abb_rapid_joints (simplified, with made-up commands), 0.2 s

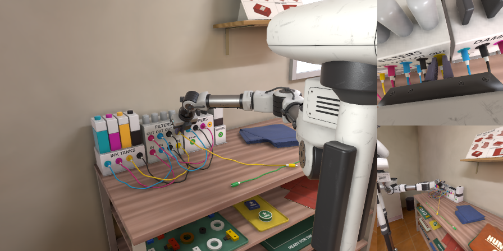R joints 40 94 -93 80 -115 59 49, 982 -8 128, 65 -2 -76, -1 -100 1, 13. Torso joints 620. Base. Camera -79 507 532, 84 -45 -31, -49 -87 -6
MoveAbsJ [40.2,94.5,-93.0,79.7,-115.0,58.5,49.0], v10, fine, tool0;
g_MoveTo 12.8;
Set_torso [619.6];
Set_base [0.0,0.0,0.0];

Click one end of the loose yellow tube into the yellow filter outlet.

MoveAbsJ [38.5,93.8,-93.2,76.4,-115.4,57.1,47.8], v80, fine, tool0;
g_MoveTo 0.0;
Set_base [-0.1,0.0,0.0];
